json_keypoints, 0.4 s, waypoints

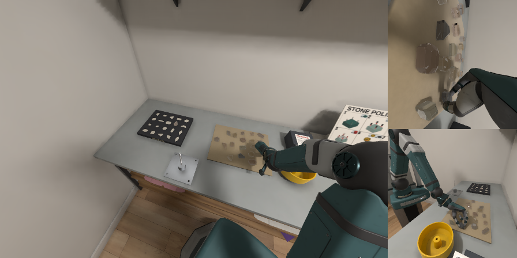R 582 179 785, 62 -31 -72, 44 90 0, 6, tips 15 31 124, 15 62 125, 7 44 72. Base. Head 41 48. Camera 0 225 1430, 51 44 -74, 65 -76 0
{"arm": {"points": [507.3, 215.8, 871.7, 575.7, 167.1, 785.0, 587.4, 190.7, 785.0], "thumb": [14.8, 31.5, 123.8], "index": [15.4, 61.8, 125.1], "middle": [6.6, 43.8, 72.4]}, "base": [0.0, 0.0, 0.000], "head": [0.714, 0.837]}

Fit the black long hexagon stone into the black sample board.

{"arm": {"points": [534.1, 214.1, 890.2, 576.2, 168.7, 786.7, 590.6, 188.4, 786.8], "thumb": [14.9, 32.9, 123.4], "index": [15.2, 60.4, 124.7], "middle": [6.6, 43.6, 72.1]}, "head": [0.713, 0.837]}
